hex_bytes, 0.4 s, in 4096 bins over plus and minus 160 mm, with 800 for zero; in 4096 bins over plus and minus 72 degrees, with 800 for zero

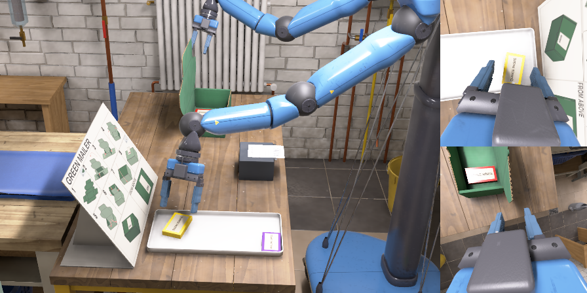R -85 801 2124, -29 85 -44, -96 -27 11, 45. L -112 929 1264, -17 85 -50, -95 0 32, 79. Base. Camera 1008, 0 51 86, 100 0 0

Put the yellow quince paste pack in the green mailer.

80080080080080080086073582D8FE7FA8F97F730B800800800
